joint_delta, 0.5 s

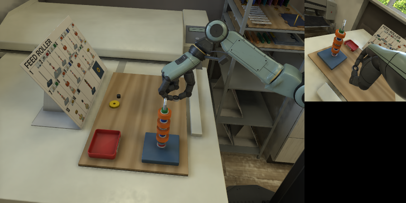R joints 31 2 113 30 -87 -33, 523 -126 127, 1 14 -99, 99 17 4, 9, tips 22 36 129, 24 73 130, 8 54 75, -13 51 67. Torso joints 830. Base. Camera 660 531 663, -7 -77 -64, -100 6 3

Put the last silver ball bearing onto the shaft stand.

R383549653387384743491t500505498i501494498m500500500r500500500 B500500500
